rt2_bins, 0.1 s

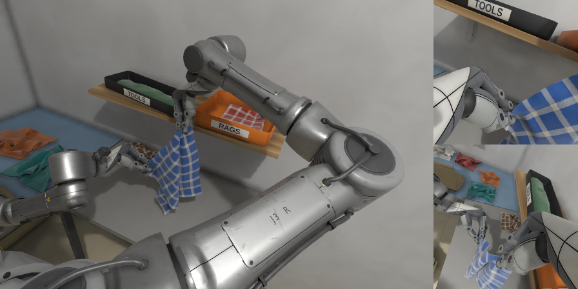R 576 -87 397, -17 -10 -98, 39 91 -16, 0, tips 17 44 135, 26 54 136, 6 52 136, -11 51 131. L 551 16 228, 46 -68 -57, -84 -53 -5, 0, tips 17 -42 135, 26 -52 135, 6 -51 136, -12 -52 131. Base. Camera 62 -352 752, 78 25 -57, 38 -91 13

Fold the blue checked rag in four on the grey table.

0 126 126 126 127 129 121 255 128 128 128 128 128 128 128 128 128 128 128 128 127 131 129 133 131 124 255 128 128 128 128 128 128 128 128 128 128 128 128 128 128 128
